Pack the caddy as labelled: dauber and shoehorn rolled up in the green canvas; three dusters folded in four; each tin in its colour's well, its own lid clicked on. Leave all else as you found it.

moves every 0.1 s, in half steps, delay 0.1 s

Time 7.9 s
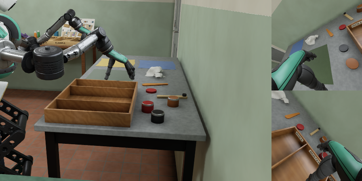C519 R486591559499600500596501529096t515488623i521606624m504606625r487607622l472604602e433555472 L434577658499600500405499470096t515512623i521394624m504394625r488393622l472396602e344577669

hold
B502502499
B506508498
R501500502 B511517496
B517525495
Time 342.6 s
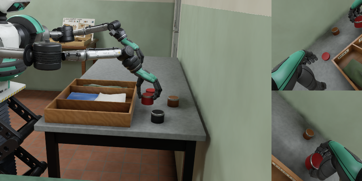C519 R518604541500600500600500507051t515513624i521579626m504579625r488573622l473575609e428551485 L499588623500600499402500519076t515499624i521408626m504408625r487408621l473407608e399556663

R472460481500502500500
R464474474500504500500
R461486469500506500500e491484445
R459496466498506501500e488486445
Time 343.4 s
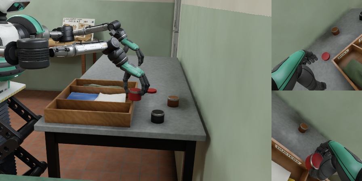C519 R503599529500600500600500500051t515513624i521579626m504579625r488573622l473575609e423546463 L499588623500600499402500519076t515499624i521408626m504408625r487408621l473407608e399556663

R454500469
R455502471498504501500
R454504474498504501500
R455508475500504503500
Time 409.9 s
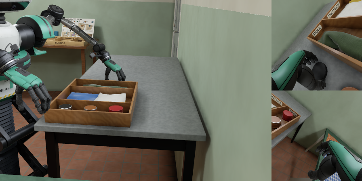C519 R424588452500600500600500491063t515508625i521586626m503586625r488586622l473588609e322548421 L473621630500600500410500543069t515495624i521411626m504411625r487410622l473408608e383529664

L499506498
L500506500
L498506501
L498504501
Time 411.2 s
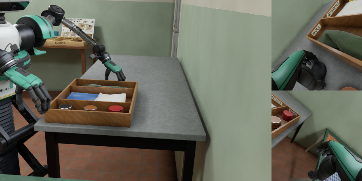C519 R424588452500600500600500491063t515508625i521586626m503586625r488586622l473588609e322548421 L473622630500600500410500543066t515494624i521413626m504413625r487412622l473413609e384530664

Lt500488500i500511500m500511500r500512500l500505500
L500500500t500496500i500501500m500501500r500506500l499502500
Lt501483498i500505499m500501499
Lt502471495i500512498m500505499
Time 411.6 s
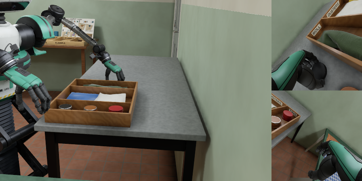C519 R424588452500600500600500491063t515508625i521586626m503586625r488586622l473588609e322548421 L473622630500600500410500543055t515489624i521419626m504419625r487423622l472420609e384529664

Lt502467493i499516497m500509498
Lt502468493i499520497m500513498
Li499521497m500514498r500503500l500504500
hold
Lt503468492
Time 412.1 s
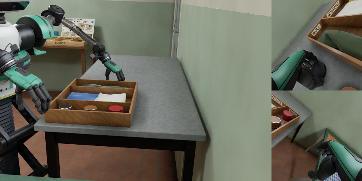C519 R424588452500600500600500491063t515508625i521586626m503586625r488586622l473588609e322548421 L473622630500600500410500543052t515486624i521419625m504419626r487425622l472424609e384529664

hold
hold
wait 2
L500486500
L502468499
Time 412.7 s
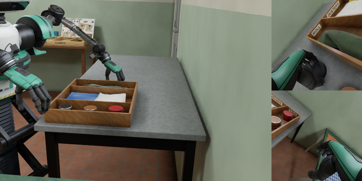C519 R424588452500600500600500491063t515508625i521586626m503586625r488586622l473588609e322548421 L473620630500600500410500543052t516486624i521419625m504419626r487425622l472424609e383529664

L504448495
L506438491
L509434481t501468493m501513497
L511436470498500501500
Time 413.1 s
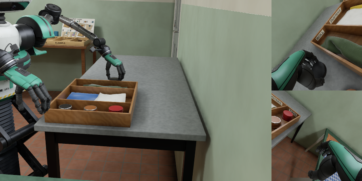C519 R424588452500600500600500491063t515508625i521586626m503586625r488586622l473588609e322548421 L474609628500600500410500543052t515486624i521419625m504419626r487425622l472424609e379527664

L510446459
L509456450t502469493i499519497
L506470439
L504480433t502470493m500512497
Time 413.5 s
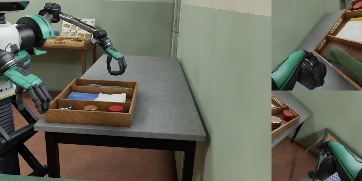C519 R424588452500600500600500491063t515508625i521586626m503586625r488586622l473588609e322548421 L476599618500600500409500543052t515486624i521419625m504419626r487425622l472424609e382526663

L502488430
L501492428e536514502
L499494430
L498494431
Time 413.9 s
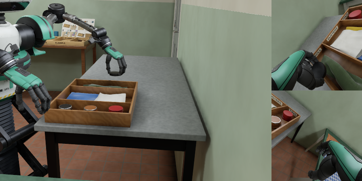C519 R424588452500600500600500491063t515508625i521586626m503586625r488586622l473588609e322548421 L477597602500600500409500542052t515486624i521419625m504419625r487425622l472424609e389528663

L495496430
L492498430
L488500430
L486500432
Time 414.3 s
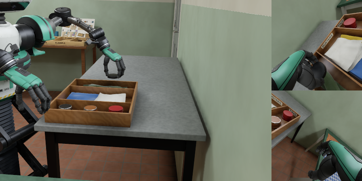C519 R424588452500600500600500491063t515508625i521586626m503586625r488586622l473588609e322548421 L475597587500600500409500542052t515486624i521419625m504419625r487425622l472424609e399533663

L483500431
L481500432
L479500432
L477500433
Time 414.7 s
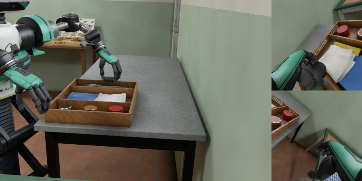C519 R424588452500600500600500491063t515508625i521586626m503586625r488586622l473588609e322548421 L471597573500600500409501542052t515486624i521419625m504419625r487425622l472424609e411542660

L477500433
L475500434
L474500435
L474498435e559562448
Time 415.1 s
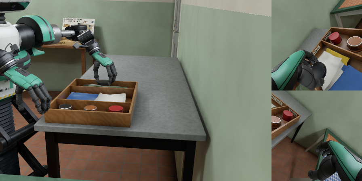C519 R424588452500600500600500491063t515508625i521586626m503586625r488586622l473588609e322548421 L466597558500600499409501542052t515486624i521419625m504419625r487425622l472424609e424556653

L471500435501500502500e558556444
L469502436e555548439
L466504438e549548434
L463504441e543542436
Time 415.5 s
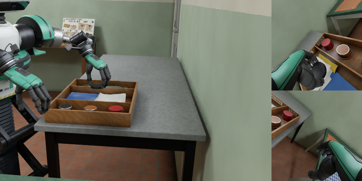C519 R424588452500600500600500491063t515508625i521586626m503586625r488586622l473588609e322548421 L459597545500600500409500542052t515486624i521419625m504419625r487425622l472424609e435567640

L458504444
L456504445
L454506445
L453506447498500501500
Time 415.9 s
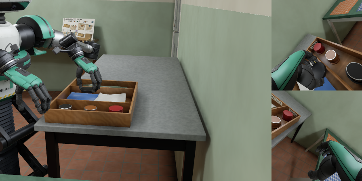C519 R424588452500600500600500491063t515508625i521586626m503586625r488586622l473588609e322548421 L450598532500600500409500542052t515486624i521419625m504419625r487425622l472424609e443574624

L450506450
L452508453
L459506463
L469504473
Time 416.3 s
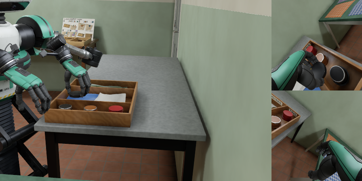C519 R424588452500600500600500491063t515508625i521586626m503586625r488586622l473588609e322548421 L440600523500600500409500542052t515486624i521419625m504419625r487425622l472424609e446580610

L484502487
L495500496
hold
hold
hold
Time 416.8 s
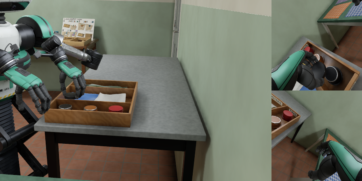C519 R424588452500600500600500491063t515508625i521586626m503586625r488586622l473588609e322548421 L438600521500600499409500542052t515486624i521419625m504419625r487425622l472424609e446580607

hold
L496504498
L491506494
L487510492
L485514489
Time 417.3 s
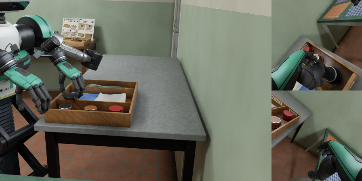C519 R424588452500600500600500491063t515508625i521586626m503586625r488586622l473588609e322548421 L436601520500600499409500542052t515486624i521419625m504419625r487425622l472424609e446581605

L482518488
L483520490
L487522492
L491522494503502500500e499502496
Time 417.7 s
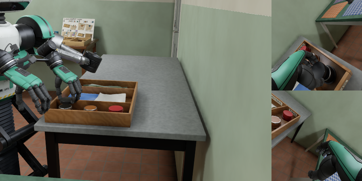C519 R424588452500600500600500491063t515508625i521586626m503586625r488586622l473588609e322548421 L433605518500600500409500542052t515486624i521419625m504419625r487425622l472424609e445584603

L493518497
L497514500500500500500
hold
hold
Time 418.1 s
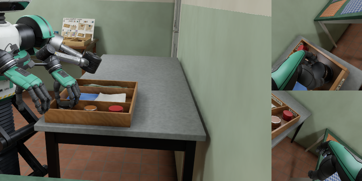C519 R424588452500600500600500491063t515508625i521586626m503586625r488586622l473588609e322548421 L432609517500600501410500543052t515486624i521419625m504419625r487425622l472424609e445584603

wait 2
L497500500
hold
L497502500
hold
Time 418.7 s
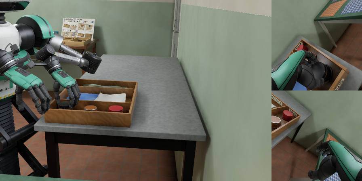C519 R424588452500600500600500491063t515508625i521586626m503586625r488586622l473588609e322548421 L432609517500600500410500543052t515486624i521419625m504419625r487425622l472424609e445584603

L500504500
hold
L500504500
hold
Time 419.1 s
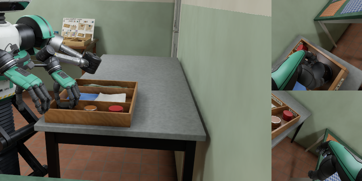C519 R424588452500600500600500491063t515508625i521586626m503586625r488586622l473588609e322548421 L432609517500600500410500543052t515486624i521419625m504419625r487425622l472424609e445585603

L500502500
L500502500
L500504500
L500504500
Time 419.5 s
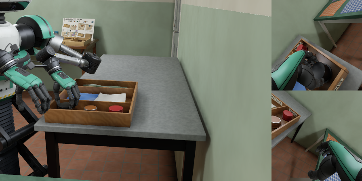C519 R424588452500600500600500491063t515508625i521586626m503586625r488586622l473588609e322548421 L432610517500600500410500543052t515486624i521419625m504419625r487425622l472424609e444585603

L500504500
L500504500
L501504502t502469493m501513497
L500500500
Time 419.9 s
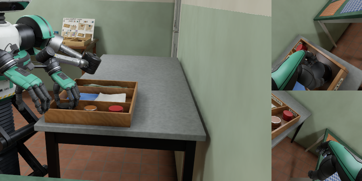C519 R424588452500600500600500491063t515508625i521586626m503586625r488586622l473588609e322548421 L432611517500600500410500543052t515487624i521419625m504419625r487425622l472424609e444585603

L500498500
hold
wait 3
L500502500
L500508500
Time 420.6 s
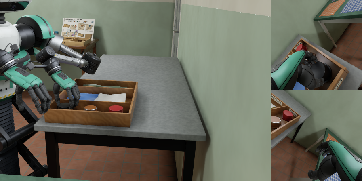C519 R424588452500600500600500491063t515508625i521586626m503586625r488586622l473588609e322548421 L432611517500600500410500543052t515487624i521419625m504419625r487425622l472424609e444585603

L500514500
L501514502
L501516502500500500500
L500518500
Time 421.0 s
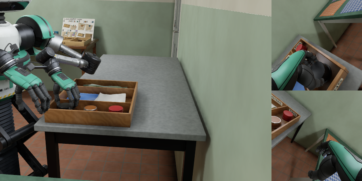C519 R424588452500600500600500491063t515508625i521586626m503586625r488586622l473588609e322547421 L432611517500600500410500543052t514486624i521420625m504420625r487425622l472424609e444585604

L500520500t503467492
Lt503466492m500510499
L501518502
L500520500
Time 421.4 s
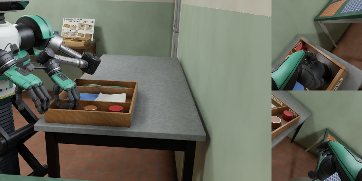C519 R424588452500600500600500491063t515508625i521586626m503586625r488586622l473588609e322548421 L432612517501600499410501543051t514486624i521420625m504420625r487425622l472424609e444585604

hold
hold
L503520500
hold
L501520502
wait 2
L502520499
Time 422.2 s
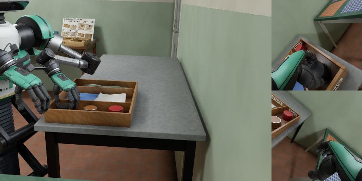C519 R424588452500600500600500491063t515508625i521586626m503586625r488586622l473588609e322548421 L432612517501600499410501543051t513486624i521420625m503420625r487425622l472424609e444586604

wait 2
L502506499501500502500
L501510502
L503510500
L501504502
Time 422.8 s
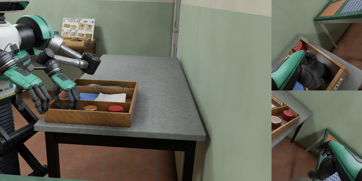C519 R424588452500600500600500491063t515508625i521586626m503586625r488586622l473588609e322548421 L432612517501600499410501543051t514486624i521420625m503420625r487425622l472424609e444586604

L500502500t503468492
L502498499
L502494499
L500492500
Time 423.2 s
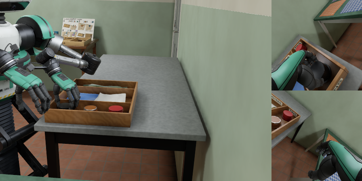C519 R424588452500600500600500491063t515508625i521586626m503586625r488586622l473588609e322548421 L432612517500600500410500543051t514486624i521419625m503419626r487425622l472424609e444586604

L500492500t503470493
L500492500
hold
L500496500t503471494i500517498
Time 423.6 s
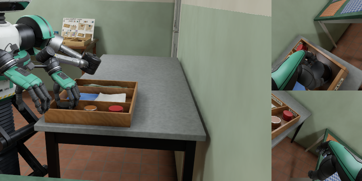C519 R424588452500600500600500491063t515508625i521586626m503586625r488586622l473588609e322548421 L432610517500600500410500543051t514486624i521419625m503419626r487425622l472424609e444585603

Lt502472494
hold
Li499517497
hold
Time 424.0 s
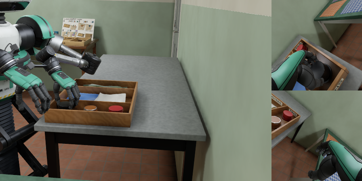C519 R424588452500600500600500491063t515508625i521586626m503586625r488586622l473588609e322548421 L432610517500600500410500543051t514486624i522419626m504419626r487425622l472424609e444585603

hold
L500500500
L500502500
hold
L500504500
L500500500
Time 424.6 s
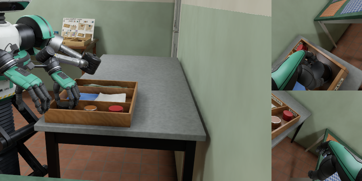C519 R424588452500600500600500491063t515508625i521586626m503586625r488586622l473588609e322548421 L432610517500600500410500543051t514486624i521419625m504419626r487425622l472424609e444585603

hold
L500496500
hold
hold
hold
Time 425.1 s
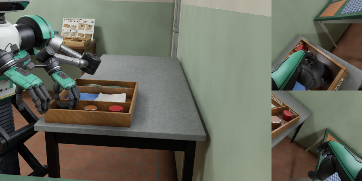C519 R424588452500600500600500491063t515508625i521586626m503586625r488586622l473588609e322548421 L432610517500600500410500543051t514486624i521419625m504419626r487425622l472424609e444585603

L500502500
hold
L500504500
L500504500
L500504500
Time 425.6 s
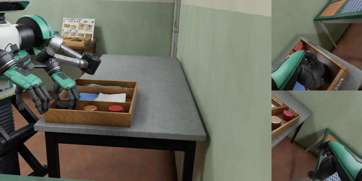C519 R424588452500600500600500491063t515508625i521586626m503586625r488586622l473588609e322548421 L432611517500600500410500543051t514486624i521419625m504419626r487425622l472424609e444586604

L500504500
hold
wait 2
Lt501486498i499508499m500505499
Lt500499500i500501500m500501500
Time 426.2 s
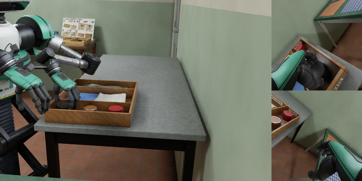C519 R424588452500600500600500491063t515508625i521586626m503586625r488586622l473588609e322548421 L432612517500600500410500543052t514486624i521419625m504419626r487425622l472424609e444586604

Lt500501500i500499500m500499500r500499500l500499500
Lt500501500i500498500m500498500r500498500l500498500
Lt500501500i500498500m500497500r500497500l500497500
Lt500502500i500497500m500497500r500496500l500496500
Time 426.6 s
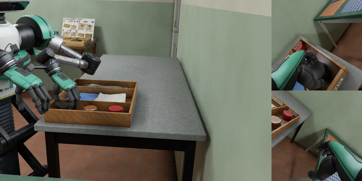C519 R424588452500600500600500491063t515508625i521586626m503586625r488586622l473588609e322548421 L432612517500600500410500543058t514489624i521417625m503416626r487423622l472422609e444586604

Lt501508500i500493500m500494500r500488500l500488500
Li500495500m500496500
Lt501504500i500498500m501498500
Lt501500500
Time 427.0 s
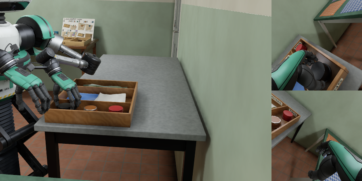C519 R424588452500600500600500491063t515508625i521586626m503586625r488586622l473588609e322548421 L432612517500600500410500543069t515496624i521412625m504412626r487412622l472411609e444586604

Lt501498500
hold
Lt500499500
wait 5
L500492500
L500484500
L500476500
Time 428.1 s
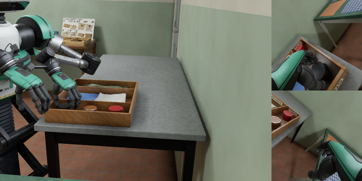C519 R424588452500600500600500491063t515508625i521586626m503586625r488586622l473588609e322548421 L432610517500600500410500543067t515494624i521412625m504412626r487412622l472412609e444585603

L503470500
L506466501
L507468503e514476495
L505474504e516470498
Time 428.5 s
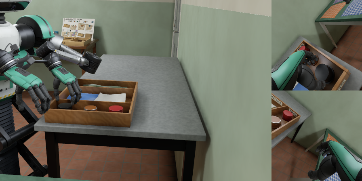C519 R424588452500600500600500491063t515508625i521586626m503586625r488586622l473588609e322548421 L433604517500600500410500543067t515494624i521412625m504412626r487412622l472412609e446583602

L505482504e513474501
L501490502e506486501
L500496500
hold
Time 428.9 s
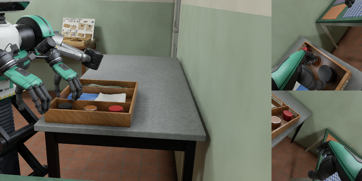C519 R424588452500600500600500491063t515508625i521586626m503586625r488586622l473588609e322548421 L433601518500600500410501543067t515494624i521412625m504412626r487412622l472412609e447579602

hold
L513492511t500501500i500499500m500498499r500498500l500497499e507480520
L526484523500502500500e508462543
L543480540500504500500m500499500e500460569
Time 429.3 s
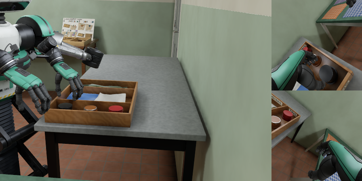C519 R424588452500600500600500491063t515508625i521586626m503586625r488586622l473588609e322548421 L436600520500600500410500543068t515495624i521412625m504411625r487410622l473410609e448575606

L554480552501506502500t500501500e488468587
L559486559501506502500e478472597
L560492560500506500500
L559496563499508498500
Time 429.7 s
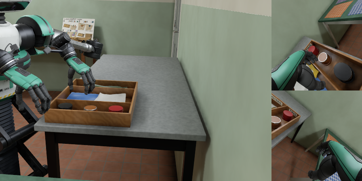C519 R424588452500600500600500491063t515508625i521586626m503586625r488586622l473588609e322548421 L448597532499600500412499547069t515495624i521411625m504411626r487410622l472409609e444569626

L556496566500508500500
L550498570500506500500
L542498573500506500500
L535498578500508500500
